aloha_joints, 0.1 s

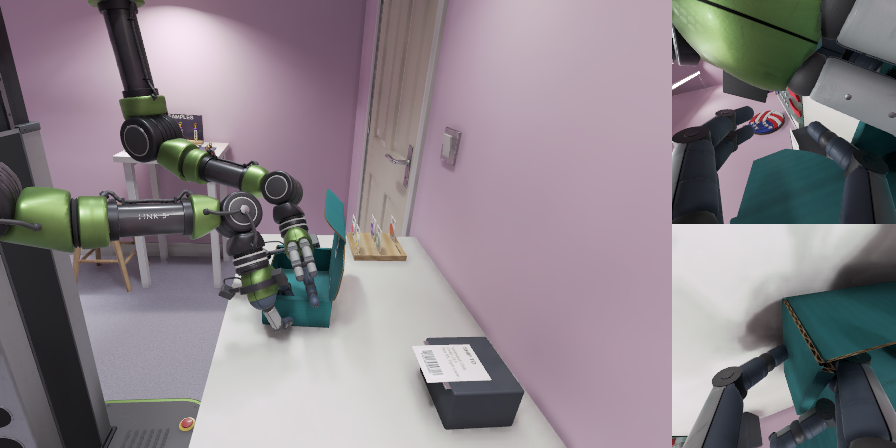R joints -25 -10 95 -33 -80 -47, 454 -104 840, 43 23 -87, 2 96 27, 3, tips 0 -3 142, 12 17 145, -12 18 145. L joints -25 3 82 28 -55 -74, 493 -138 938, 18 -96 -23, 24 27 -93, 59, tips 0 35 145, 12 -41 147, -12 -41 146. Torso joints 757. Base. Camera 455 -700 1304, 12 91 -39, 99 -10 7
[-0.434, 0.045, 1.431, 0.483, -0.961, -1.287, 0.47, 0.000, 0.035, 0.145, 0.012, -0.041, 0.147, -0.012, -0.041, 0.146, -0.443, -0.174, 1.652, -0.573, -1.393, -0.819, 0.02, 0.000, -0.003, 0.142, 0.012, 0.017, 0.145, -0.012, 0.018, 0.145, 0.757, 0.000, 0.000, 0.000]

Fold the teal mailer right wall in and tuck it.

[-0.432, 0.052, 1.390, 0.506, -0.935, -1.316, 0.55, 0.000, 0.045, 0.145, 0.012, -0.041, 0.147, -0.012, -0.041, 0.146, -0.442, -0.173, 1.650, -0.572, -1.392, -0.821, 0.00, 0.000, 0.014, 0.133, 0.012, -0.001, 0.138, -0.012, -0.005, 0.134, 0.756, 0.000, 0.000, 0.000]
